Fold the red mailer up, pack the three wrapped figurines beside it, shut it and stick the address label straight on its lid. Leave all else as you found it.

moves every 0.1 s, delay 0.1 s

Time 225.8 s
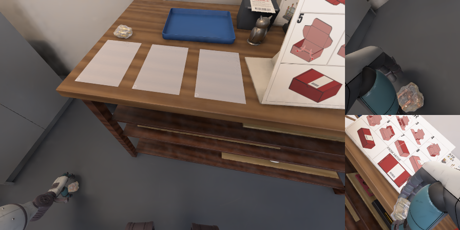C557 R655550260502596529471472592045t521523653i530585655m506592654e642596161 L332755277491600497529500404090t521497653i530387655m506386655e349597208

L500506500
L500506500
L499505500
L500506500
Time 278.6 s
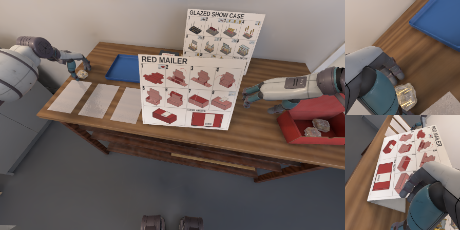C557 R580599324510597524408500540058t521519653i530597655m506597655e671563219 L368637417488599504470500405074t521490654i530393655m506398655e354582278

Lt500497500i500504500m500505500
Lt500497500i500504500m500505500
Lt500496500i500504500m500505500
Li500504500m500505500
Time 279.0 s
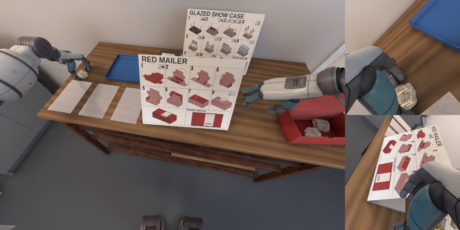C557 R580599324510597524408500540058t521519653i530597655m506597655e671563219 L368637417488599504470500405066t521486654i529396655m506405655e354582278

Lt500496500i500505500m500505500
Lt500496500m500506500
Lt500501500i500505500m500500499
Li500505500
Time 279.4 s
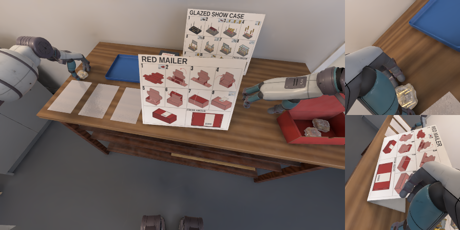C557 R580599324510597524408500540058t521519653i530597655m506597655e671563219 L368637417488599504470500405060t522485654i529401655m506408655e354582278

Li500505500
Li500505500
Li501505500
Li501506500m500499501
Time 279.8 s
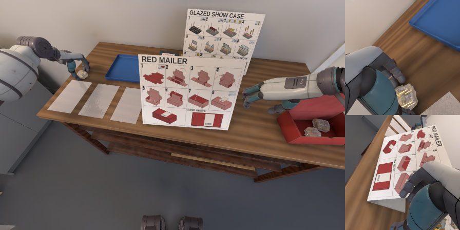C557 R580599324510597524408500540058t521519653i530597655m506597655e671563219 L368637417488599504470500405060t522486654i529405655m506407654e354582278

Li500506500
L500501500500500500500i500506500
Li500506500
Li500506500
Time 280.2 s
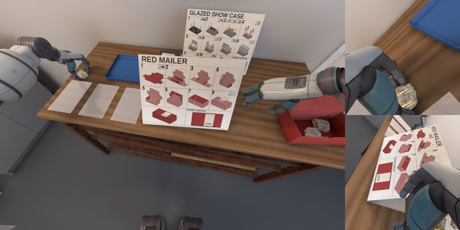C557 R580599324510597524408500540058t521519653i530597655m506597655e671563219 L368636417488599504470500405057t522486654i530411655m506406655e354582278

Li500507500
Li500507500
Li500507500
Lt500497499i500503499m500501499
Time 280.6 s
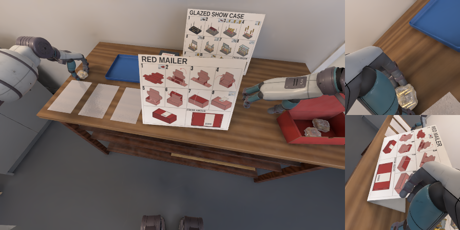C557 R580599324510597524408500540058t521519653i530597655m506597655e671563219 L368636417488599504470500405055t522487654i530417656m506406655e354582278

Lt500489499i500506498m500504499
Lt501482498i500510497m500506499
Lt501479498i500514496m500506499
hold
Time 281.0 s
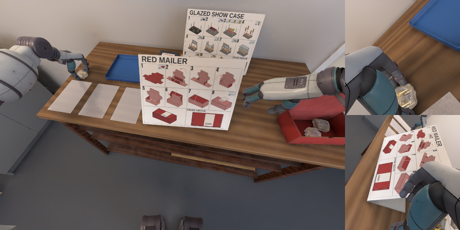C557 R580599324510597524408500540058t521519653i530597655m506597655e671563219 L368636417488599504470500405050t521483653i530417655m505408654e354582278

Lt501479498i499516496m500508499
hold
Lm501507498
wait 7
L500498500
L500495500
L501487500
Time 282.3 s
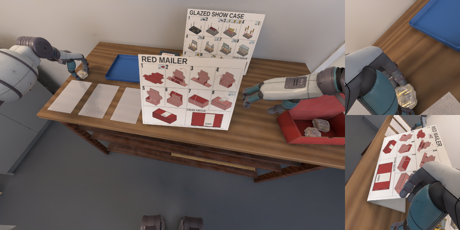C557 R580599324510597523408500540058t521519653i530597655m506597655e671563219 L368636417488599504470500405050t521483653i530418655m506409654e354582278

L503480499
L505473497t503479497m500507498
L508469494500501500500
L514469488500504500500
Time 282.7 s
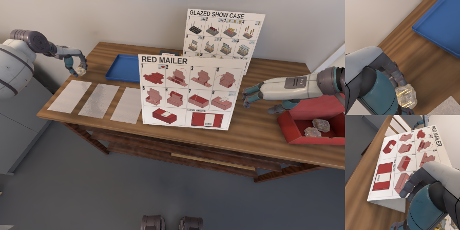C557 R580599324510597523408500540058t521519653i530597655m506597655e671562219 L369627416488599504470500405050t521483653i530418655m506409654e352578277

L519472481500506500500
L525477474500508500500
L531481468500511500500e485487480
L534484464500512500500e485486478
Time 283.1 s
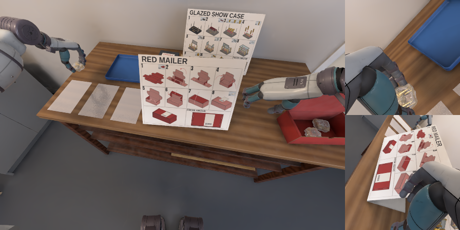C557 R580599324510597523408500540058t521519653i530597655m506597655e671563219 L379615407488599506460501408049t522483653i530417655m505409654e346573270

L534484463500512500500e486487478
L535485463500512500500e488487481
L535486463500512500500
L535485463500512500500
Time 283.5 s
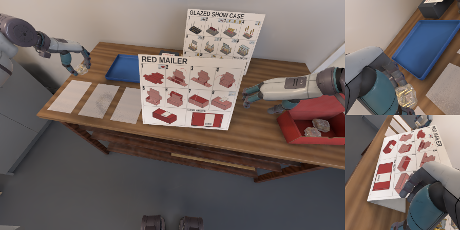C557 R580599324510597523408500540058t521519653i530597655m506597655e671563219 L394608391487599510445501417049t522483653i530417655m505409654e340567261

L535485463499512500500
L535484463499512500500
L535485463500513500500
L535485463500513500500
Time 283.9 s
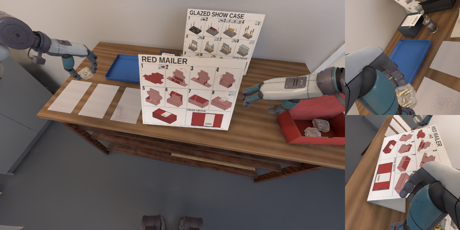C557 R580599324510597523408500540058t521519653i530597655m506597655e671563219 L409602375488598512431501428049t522483653i530417655m505409654e337562255

L535485463499512500500
L535485463499512500500
L534485464500512500500t501479497
L531486468500511500500
